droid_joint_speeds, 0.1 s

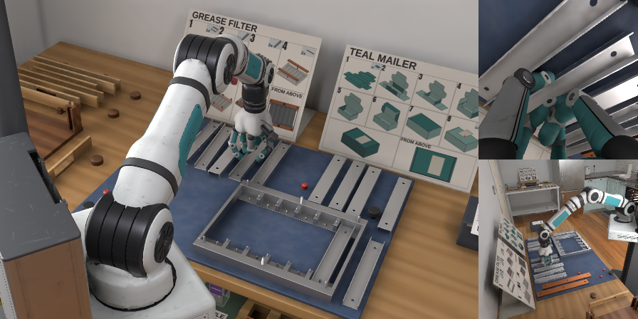R joints -41 60 65 0 55 -84, 574 451 827, 0 1 -100, -57 82 0, 35, tips 0 -22 148, -20 7 92, 15 23 149, -15 23 148, 14 4 120. Torso joints 663. Base. Camera -183 -720 1833, 42 69 -59, 87 -50 4

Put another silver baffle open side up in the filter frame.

[0.00, -0.15, 0.08, 0.00, 0.07, 0.00, 0.87, 0.000, 0.000, 0.000, 0.000, 0.000, 0.000, 0.000, 0.000, 0.000, 0.000, 0.000, 0.000, 0.000, 0.000, 0.000, 0.001, 0.000, 0.000, 0.00]
